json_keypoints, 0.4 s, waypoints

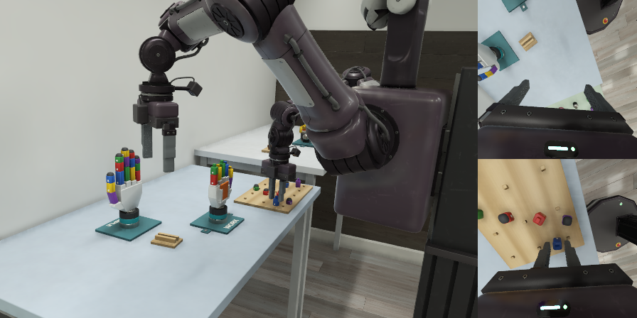R 429 -231 41, 0 0 -100, -99 15 0, 27. L 444 310 270, 0 0 -100, -91 41 0, 110. Base. Camera -104 860 466, 52 -82 -24, -84 -54 5
{"right": {"points": [429.8, -231.2, 161.3, 452.7, -234.6, 41.2, 406.1, -227.6, 41.4]}, "left": {"points": [443.7, 310.6, 389.8, 384.5, 336.8, 269.7, 503.0, 283.4, 269.9]}, "base": [0.0, 0.0, 0.000]}

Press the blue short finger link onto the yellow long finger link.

{"right": {"points": [429.3, -231.5, 150.3, 438.8, -232.8, 30.3, 418.9, -229.9, 30.3]}, "left": {"points": [443.5, 310.9, 390.2, 384.3, 336.9, 270.0, 502.8, 283.5, 270.4]}}
